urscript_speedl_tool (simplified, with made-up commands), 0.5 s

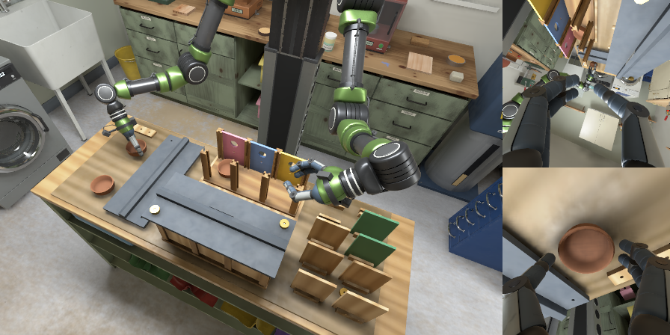R -457 885 810, 7 100 5, -58 0 81, 95, tips 0 -56 145, 12 56 147, -12 56 147. L 128 558 411, -57 58 58, -55 25 -80, 21, tips 0 20 146, 12 -18 146, -12 -19 146. Base. Camera 936, 3 78 62, 100 -4 0

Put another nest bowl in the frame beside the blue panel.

right: speedl(in_tool([0.001, -0.001, 0.020, 0.00, 0.00, 0.00]), a=5)
right: rq_move(72)
right: set_thumb([0.000, 0.005, 0.001])
right: set_index([0.000, -0.006, 0.000])
right: set_middle([0.000, -0.007, 0.000])
left: speedl(in_tool([0.000, 0.000, 0.000, 0.00, 0.00, 0.00]), a=5)
left: rq_move(212)
left: set_thumb([0.000, 0.000, 0.000])
left: set_index([0.000, 0.000, 0.000])
left: set_middle([0.000, 0.000, 0.000])
set_base([0.000, 0.000, 0.000])
